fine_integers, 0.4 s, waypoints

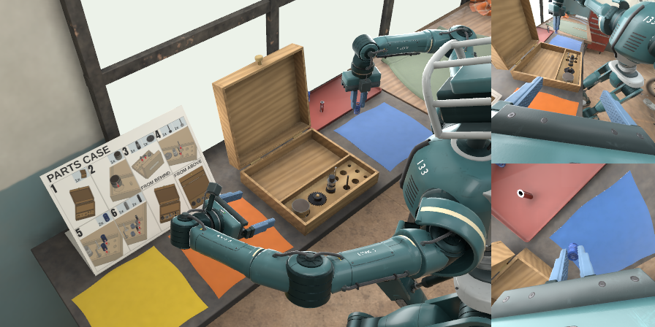R 376 -350 910, 0 -1 -100, -80 -60 0, 19. L 469 245 981, -38 -85 -37, -91 41 0, 110. Base. Camera 99 956 1907, 34 -63 -69, -90 -43 -5
37624,-34977,91043,28066,-14008,29,1888,46941,24525,98107,11044,-17042,7484,11000,0,0,0

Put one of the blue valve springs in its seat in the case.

33933,-18948,91299,28057,-13986,1,1010,46939,24531,98108,11045,-17040,7489,11000,-13,-6,0
